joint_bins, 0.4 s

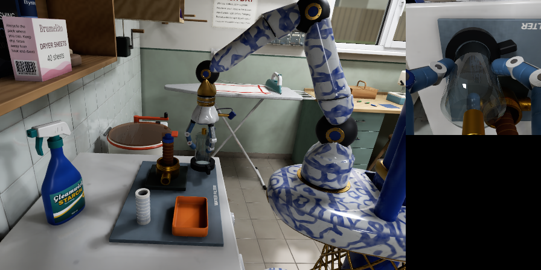R joints 18 17 15 113 -5 50 -71, 460 -35 117, -1 1 -100, 34 94 0, 49, tips 0 -32 146, 28 16 146, -29 17 146. Torso joints 528. Base. Camera 344 787 500, 13 -91 -38, -98 -17 6

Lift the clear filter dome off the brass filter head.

126 137 127 132 125 116 131 61 128 128 128 128 128 128 128 128 128 128 128 128 128
